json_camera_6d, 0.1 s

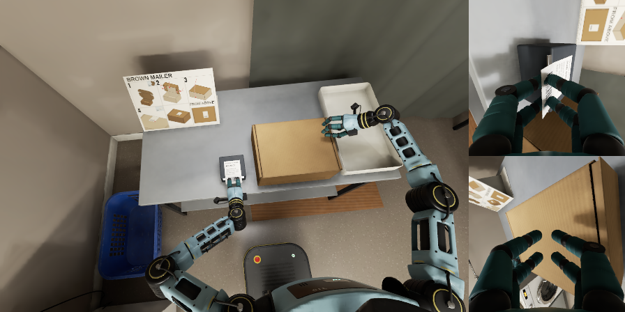R 398 -116 940, -66 13 74, 72 39 57, 12, tips 18 -14 131, 19 14 131, -19 14 131, -19 -14 131. L -3 116 1008, -7 -55 83, -7 -83 -56, 0, tips 19 7 130, 19 -6 130, -19 -5 130, -19 7 130. Base. Camera 1060, -3 -37 -93
{"right": {"position": [0.398, -0.116, 0.940], "rotation": [0.215, -0.912, 0.351, 0.721, 0.390, 0.573], "gripper": 0.012, "thumb": [0.018, -0.014, 0.131], "index": [0.019, 0.014, 0.131], "middle": [-0.019, 0.014, 0.131], "ring": [-0.019, -0.014, 0.131]}, "left": {"position": [-0.003, 0.116, 1.008], "rotation": [-0.995, 0.100, -0.014, -0.075, -0.827, -0.557], "gripper": 0.000, "thumb": [0.019, 0.007, 0.130], "index": [0.019, -0.006, 0.130], "middle": [-0.019, -0.005, 0.130], "ring": [-0.019, 0.007, 0.130]}, "base": [0.000, 0.000, 0.000]}

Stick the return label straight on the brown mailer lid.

{"right": {"position": [0.398, -0.116, 0.940], "rotation": [0.215, -0.912, 0.350, 0.721, 0.390, 0.573], "gripper": 0.012, "thumb": [0.018, -0.014, 0.131], "index": [0.019, 0.015, 0.131], "middle": [-0.019, 0.014, 0.131], "ring": [-0.019, -0.014, 0.131]}, "left": {"position": [-0.003, 0.110, 0.991], "rotation": [-0.995, 0.102, -0.008, -0.081, -0.831, -0.551], "gripper": 0.000, "thumb": [0.019, -0.003, 0.126], "index": [0.019, 0.006, 0.124], "middle": [-0.019, 0.008, 0.123], "ring": [-0.019, -0.007, 0.123]}, "base": [0.000, 0.000, 0.000]}
